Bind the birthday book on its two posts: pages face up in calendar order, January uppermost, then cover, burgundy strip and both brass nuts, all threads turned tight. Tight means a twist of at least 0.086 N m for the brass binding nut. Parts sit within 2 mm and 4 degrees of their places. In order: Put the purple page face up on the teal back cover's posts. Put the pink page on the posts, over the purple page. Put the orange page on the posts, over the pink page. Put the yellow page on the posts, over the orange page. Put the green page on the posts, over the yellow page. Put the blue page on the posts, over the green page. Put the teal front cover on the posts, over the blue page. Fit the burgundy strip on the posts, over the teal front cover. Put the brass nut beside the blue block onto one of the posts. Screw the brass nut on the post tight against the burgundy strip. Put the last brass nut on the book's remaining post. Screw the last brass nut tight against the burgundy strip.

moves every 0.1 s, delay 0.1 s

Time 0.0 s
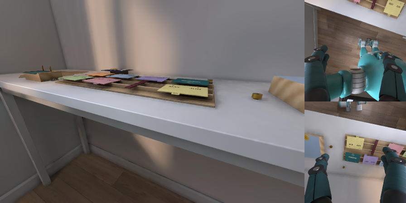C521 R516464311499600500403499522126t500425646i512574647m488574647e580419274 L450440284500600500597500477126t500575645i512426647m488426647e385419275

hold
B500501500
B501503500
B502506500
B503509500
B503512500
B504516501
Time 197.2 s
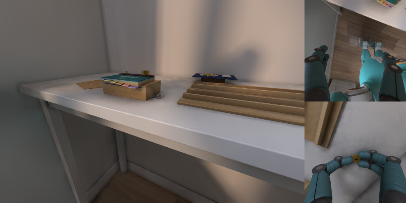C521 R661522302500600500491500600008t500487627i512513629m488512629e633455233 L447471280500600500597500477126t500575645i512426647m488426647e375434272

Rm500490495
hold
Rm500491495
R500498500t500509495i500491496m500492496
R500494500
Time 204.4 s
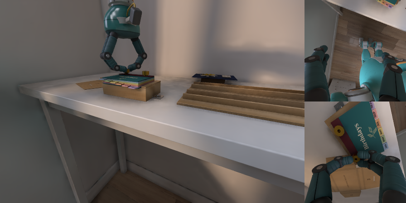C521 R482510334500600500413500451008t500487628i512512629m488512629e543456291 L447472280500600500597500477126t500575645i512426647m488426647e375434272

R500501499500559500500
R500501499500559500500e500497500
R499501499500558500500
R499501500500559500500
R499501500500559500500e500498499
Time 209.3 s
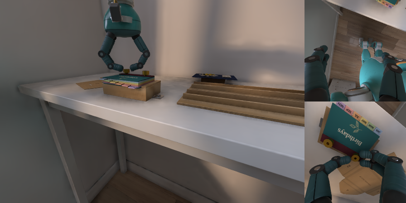C521 R482509334500600500402500480018t500482629i512517630m488517630e543455291 L447471280500600500597500477126t500575645i512426647m488426647e375434272

R500500500500442499500
R499499500500442500500
R499500500499442500500e500500499
R500501500499442500500
R500500501500442500500
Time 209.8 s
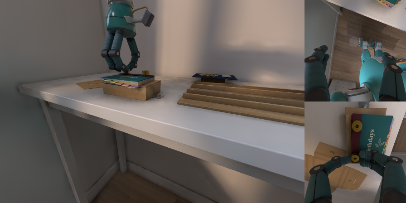C521 R481509334500600500470500404018t500482629i512517630m488517630e542456291 L447471280500600500597500477126t500575645i512426647m488426647e375434272

R499500501500442500500t500505500i500496500m500496500
R499500500500442500500i500495500m500495500e498498500
R500500500500446500500t500505500m500495500
R500499500500465500500t500504500i500495500m500495500
R500500500500487500500t500498500i500495500m500495500
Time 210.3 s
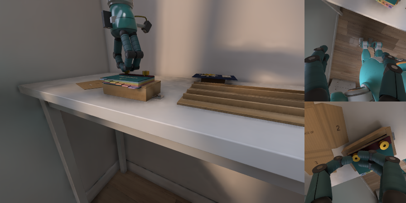C521 R481509334500600500565500424009t500486630i512513630m488513630e542456291 L447472280500600500597500477126t500575645i512426647m488426647e375434272

Rt500499499i500499499m500500499
R500501500500504500500t500502497i500498498m500499498
R500501500500525500500t500505497i500498498m500498498
R500500500500547500500
R501500500500557500500t500505498i500497499m500496499e500497500
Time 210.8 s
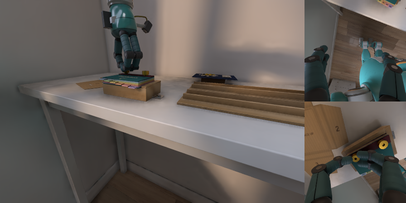C521 R481509334500600500549500413008t500486629i512511630m488512630e542457291 L447472280500600500597500477126t500575645i512426647m488426647e375434272

R501500500500559500500
R501500499501559500500
R500501499501559500500m500496498
R500501500500560500500e499499500
R500501500500560500500
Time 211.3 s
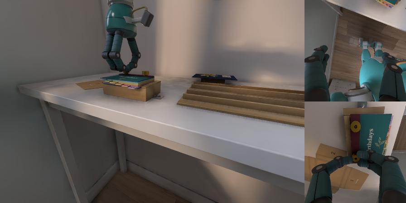C521 R482509334500600500446500416008t500486629i512511630m488512630e543456291 L447472280500600500597500477126t500575645i512426647m488426647e375434272

R500501500500560500500
R500501500500560500500e501496499
R499501500500560500500
R499501500501559500500
R499501500501560500500
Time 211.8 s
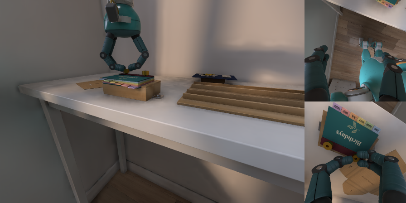C521 R482509333500600500401500510008t500486629i512511630m488512630e542455291 L447471280500600500597500477126t500575645i512426647m488426647e375434272

R500501500500560500500
R500501500500559500500e500496499
R500501500500560500500
R500501500501560500500
R500501500500559500500
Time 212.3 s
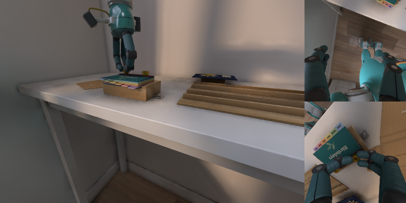C521 R481509333500600500463500593008t500486629i512511630m488512630e542454291 L447472280500600500597500477126t500575645i512426647m488426647e375434272

R500501500500560500500e500497499
R500501500500560500500
R500501500501559500500
R500501500501559500500e500498500
R500501500500560500500
